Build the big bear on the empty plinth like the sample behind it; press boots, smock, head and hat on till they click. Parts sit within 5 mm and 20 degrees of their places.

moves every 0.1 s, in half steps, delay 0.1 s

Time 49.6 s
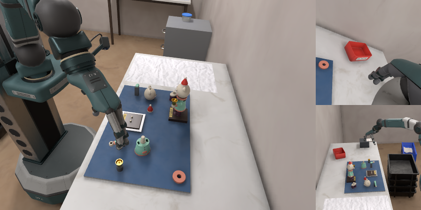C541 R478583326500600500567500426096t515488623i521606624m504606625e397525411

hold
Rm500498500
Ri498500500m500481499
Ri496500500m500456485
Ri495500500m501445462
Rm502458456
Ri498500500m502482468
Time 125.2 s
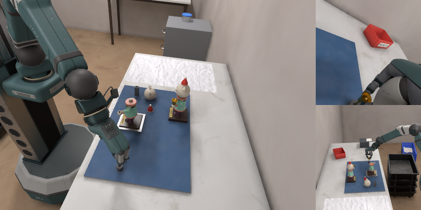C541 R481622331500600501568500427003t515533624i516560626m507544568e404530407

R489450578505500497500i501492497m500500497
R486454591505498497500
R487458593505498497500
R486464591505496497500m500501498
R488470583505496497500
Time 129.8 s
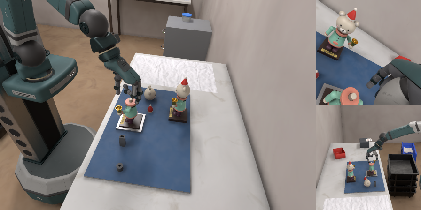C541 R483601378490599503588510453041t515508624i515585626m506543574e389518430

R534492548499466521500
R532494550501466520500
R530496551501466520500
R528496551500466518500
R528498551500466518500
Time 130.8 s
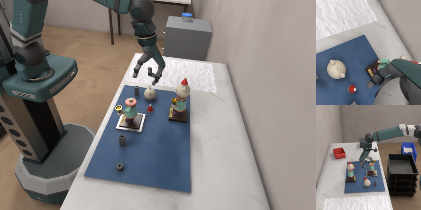C541 R497599403459590484590543511041t515508624i515585626m506543574e409525429

R521518555500464516500
R518526553502466516500
R518538551502468516500
R515548546502470516500
R512558536501476512500
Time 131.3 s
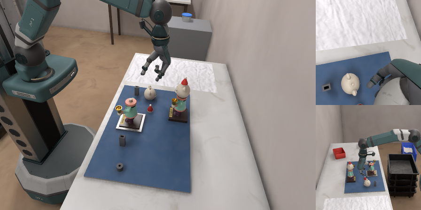C541 R502605416452583470574556538041t515508624i515585626m506543574e420532432

R507560523502484508500
R503552512501492504500
R501538504
R500520502
hold
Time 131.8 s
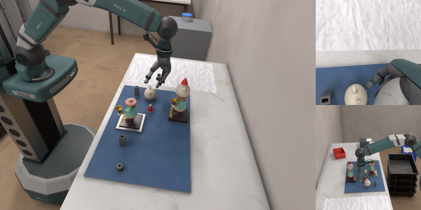C541 R504618421451580464564560547041t515508624i515585626m506543574e427537434

hold
hold
R500514498
R500526498
R502530498
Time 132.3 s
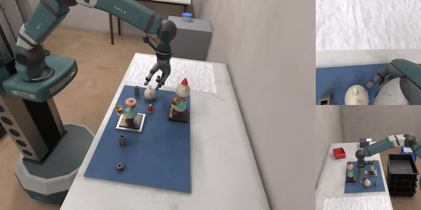C541 R504621421451580464564560547041t515508624i515585626m506543574e428537434

R500526500t500501500
R500522500t500505500i500496500m500500499
R500516500t500503500i500498500m499500500
R500508500t500504500i500497500m500500499
Rt500499500i499500500m500500501
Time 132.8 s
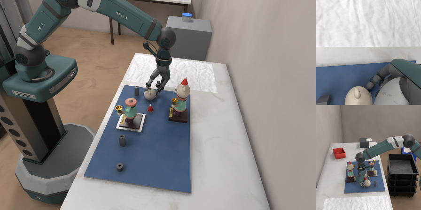C541 R504627421451580465564560547037t515511624i516583626m506543574e429539433

R500500500t500499500
Rt500499500i500501500
Rt500504500i500496500
hold
Rt500505500i500496500
Rt500504500i500495500
Rt500504500i500494500
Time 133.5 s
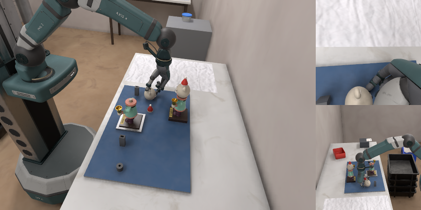C541 R504627421451580464564560547030t515516624i515578626m506543575e429539433

Rt500504500i500494500
Rt500500499i500498500m500500499
Rt501504499i501495499m500500498
Rt501508499i501491498m500500497
Rt501511499i501490498m500500497
R500498500m500500497
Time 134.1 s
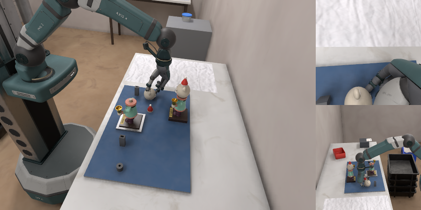C541 R504627421451580464564560547027t515517624i515573625m506543572e429539433

R500488498500504500500t500512498i501490498m500500497
R500478498500510500500m500500497
R499474496500520500500m500500497
R498476492500528500500
R497476488500534500500t501510499i501489498m500500497
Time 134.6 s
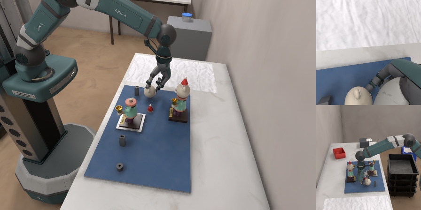C541 R504623421448580470569560540025t515518624i515574625m506544568e429538433

R497474486500538500500
R496474484500540500500m500500497
R494476483500540500500
R494478481500540500500
R491478479500540500500m500501499
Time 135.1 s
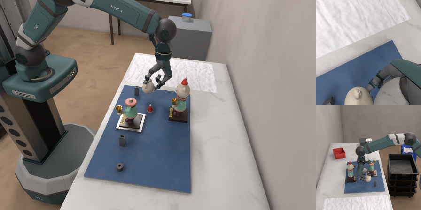C541 R502616418441580489579560514026t515518624i515574625m506544564e426536431

R491478479500538500500
R491478479500538500500
R491480479500538500500
R491480478500540500500
R488480476500540500500
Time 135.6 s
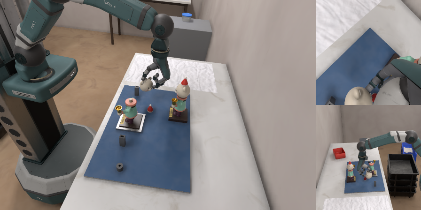C541 R500611413441580511579560485026t515518624i515574625m506544563e423534428

R489480478500540500500
R488480476500538500500
R488480476500538500500
R488482476500540500500
R489482478500540500500
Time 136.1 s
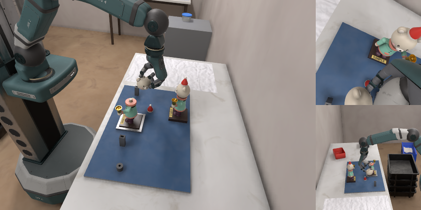C541 R497606408449580531568560458026t515518624i515574625m506544563e419532426

R487482478500538502500
R486482476500538502500
R486484476500540500500
R487484478500538500500
R493490487500522500500
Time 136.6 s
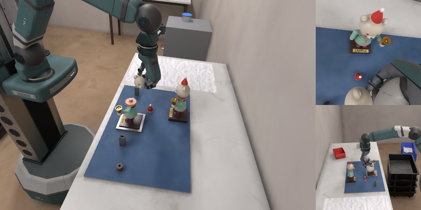C541 R494601402463580548549560437026t515518624i515574625m506544563e415529424

R497496497500508500500
R500500500
hold
R500498498500502500500
R494494491500516500500
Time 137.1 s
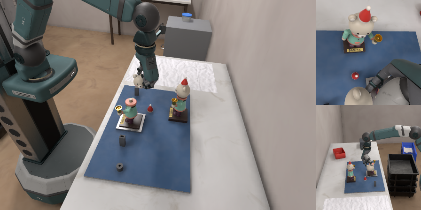C541 R494600401467580550544560434026t515518624i515574625m506544563e413529424

R488488482500530500500
R484484477500538500500
R486484476500540500500
R487486478500540500500
R487488478500538500500
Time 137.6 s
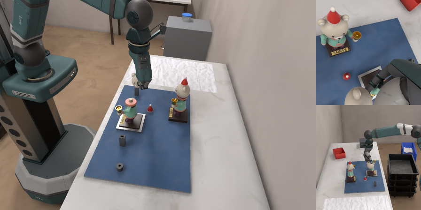C541 R491597397483580558523560424026t515518624i515574625m506544563e410527424

R485488479500538500500
R485486479500540500500
R485486479500540500500
R487490478500538500500
R487490480500538500500
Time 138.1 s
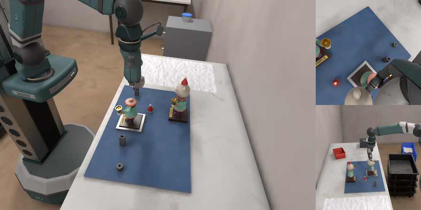C541 R488594391504580560494560420026t515518624i515574625m506544563e405525423

R485490481500540500500
R485492481500540500500
R485494481500540500500
R486494483500538502500
R486494485500538502500
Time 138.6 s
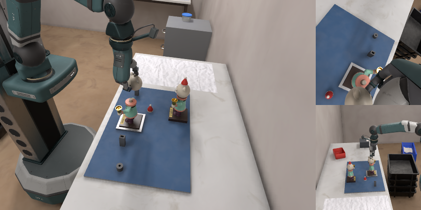C541 R485592386526580554466560428026t515518624i515574625m506544563e402523423

R488496484500540500500
R488498484500540500500
R488500484500540500500
R489504486500538500500
R491506490500536500500
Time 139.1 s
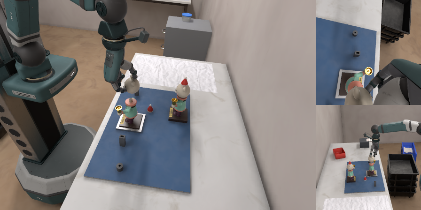C541 R483591381543580542443560444026t515518624i515574625m506544563e399522424

R492510492500534500500
R495512495500530500500
R497512497500526500500
R498510498500520500500
R498510500500514500500
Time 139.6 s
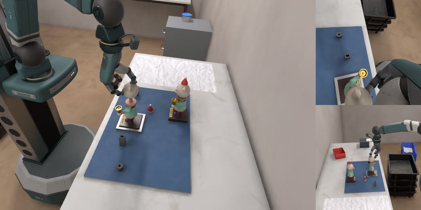C541 R482594379553580528430560462026t515518624i515574625m506544563e398522424

hold
hold
hold
R500502498500502498500
R500506498
R498506500500502498500
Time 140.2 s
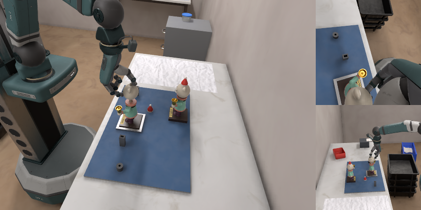C541 R482595379555580526428560466026t515518624i515574625m506544563e397521425

R500508500
R500508500
R500510500
R500506500
hold
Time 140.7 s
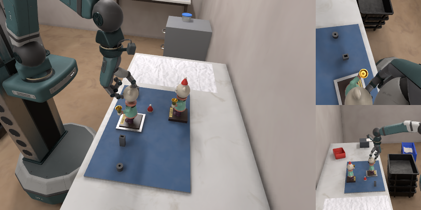C541 R482598379556579525428561466026t515518624i515573625m506544563e397521425

R500502500500500500500
R500502500
Rt501514498i501487498
R500508500t502524495i502479495
R500514500t503530492i504473492
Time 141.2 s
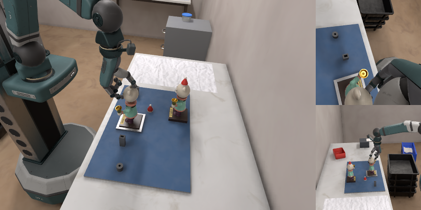C541 R482598379556579525428561466026t515518624i515573625m506544563e397521425

R500518500
R498518498t503532491i504472492
R498520498t503531491
R498522498i503475492
R498520498
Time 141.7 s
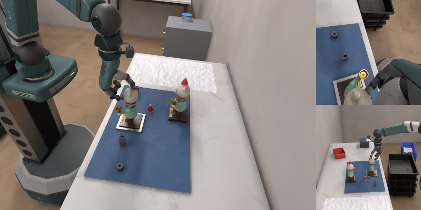C541 R481600379556579524429561466026t515516625i514570625m506544563e397521425

R498522498500502502500
R498526498i504479493m500501499
R498528498i504477492
hold
hold
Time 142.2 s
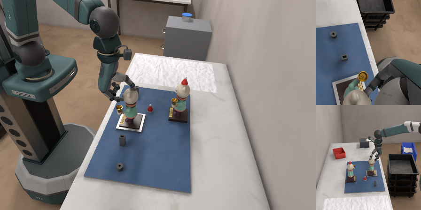C541 R480602378557579523429562466030t516510624i516564624m506545563e396521425

hold
R504516501
R506508501
R509502502
R509498502t502530496i503485495
R507500503500498502500t500508499i501493498
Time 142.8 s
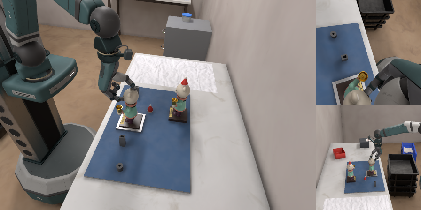C541 R480601378557579524428561466029t515512624i515565624m506545562e397521425

Rt500495500i500497499
Rt500493499i500499499
Rt500493500i500502500
Rt500490500i500518501m500499505
Rt500496500i500522500m500499506
